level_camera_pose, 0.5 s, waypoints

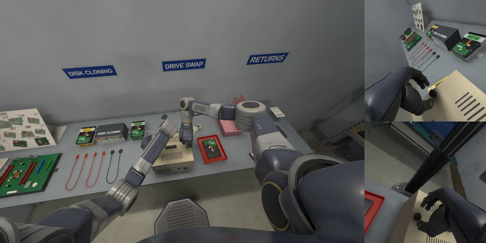R 39 653 351, 0 100 0, -3 0 -100, 31, tips 15 24 124, 24 70 126, 6 70 125, -10 40 66, -22 39 60. L -177 654 319, 0 100 -1, 100 0 1, 31, tips 15 -24 124, 23 -69 125, 6 -70 126, -10 -40 66, -22 -39 59. Base. Head -10 52. Camera 1679, 0 79 61, 100 0 0
R510663338500600500497500400031t500500500i500500500m500500500r500500500l500500500 L456664330500600499600500501031t500500500i500500500m500500500r500500500l500500500 B500500500 E500500

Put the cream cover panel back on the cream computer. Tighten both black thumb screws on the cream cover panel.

R509664338500600500500500400031r500500499l500500499 L455664330500600500600500506031
